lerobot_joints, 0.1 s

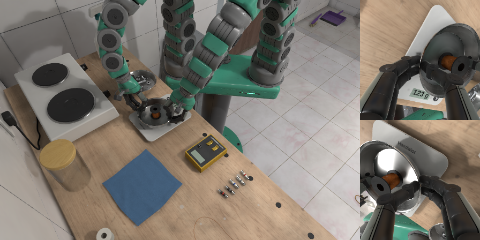R joints 39 2 -11 32 46 21 39, 400 -335 50, 9 33 -94, -25 -90 -34, 0, tips 0 -8 145, 12 6 147, -12 6 147. L joints -41 6 2 28 19 11 100, 437 -201 49, 8 -37 -93, -25 -91 34, 0, tips 0 8 145, 12 -5 146, -12 -6 147. Camera 1032 -94 796, -62 -8 -78, -12 99 0
{"right_j1.pos": 39.3, "right_j2.pos": 2.2, "right_j3.pos": -11.2, "right_j4.pos": 31.8, "right_j5.pos": 46.4, "right_j6.pos": 21.4, "right_j7.pos": 39.5, "right_grip.pos": 0, "right_thumb_x.pos": 0.0, "right_thumb_y.pos": -7.9, "right_thumb_z.pos": 144.9, "right_index_x.pos": 11.5, "right_index_y.pos": 6.5, "right_index_z.pos": 146.8, "right_middle_x.pos": -11.5, "right_middle_y.pos": 5.5, "right_middle_z.pos": 146.5, "left_j1.pos": -40.6, "left_j2.pos": 6.5, "left_j3.pos": 2.0, "left_j4.pos": 28.0, "left_j5.pos": 19.4, "left_j6.pos": 10.8, "left_j7.pos": 100.0, "left_grip.pos": 0, "left_thumb_x.pos": 0.0, "left_thumb_y.pos": 8.3, "left_thumb_z.pos": 144.9, "left_index_x.pos": 11.5, "left_index_y.pos": -4.8, "left_index_z.pos": 146.0, "left_middle_x.pos": -11.5, "left_middle_y.pos": -5.8, "left_middle_z.pos": 146.7}

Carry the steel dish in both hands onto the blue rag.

{"right_j1.pos": 39.5, "right_j2.pos": 2.2, "right_j3.pos": -11.3, "right_j4.pos": 31.7, "right_j5.pos": 46.4, "right_j6.pos": 21.6, "right_j7.pos": 39.7, "right_grip.pos": 0, "right_thumb_x.pos": 0.0, "right_thumb_y.pos": 17.7, "right_thumb_z.pos": 128.2, "right_index_x.pos": 11.5, "right_index_y.pos": -17.1, "right_index_z.pos": 134.0, "right_middle_x.pos": -11.5, "right_middle_y.pos": -15.8, "right_middle_z.pos": 134.6, "left_j1.pos": -40.5, "left_j2.pos": 6.4, "left_j3.pos": 1.9, "left_j4.pos": 27.9, "left_j5.pos": 19.4, "left_j6.pos": 11.0, "left_j7.pos": 100.1, "left_grip.pos": 0, "left_thumb_x.pos": 0.0, "left_thumb_y.pos": -17.7, "left_thumb_z.pos": 128.6, "left_index_x.pos": 11.5, "left_index_y.pos": 16.2, "left_index_z.pos": 134.7, "left_middle_x.pos": -11.5, "left_middle_y.pos": 18.3, "left_middle_z.pos": 134.0}
